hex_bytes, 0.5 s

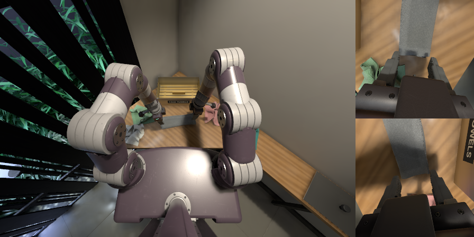R 103 766 426, -14 99 4, -10 -6 99, 58. L -105 766 390, 14 99 8, 10 6 -99, 58. Base. Head 0 63. Camera 1659, 0 89 45, 100 0 0

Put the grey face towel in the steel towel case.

80080080080080080060D83B7EA80382382E801633800800800800800
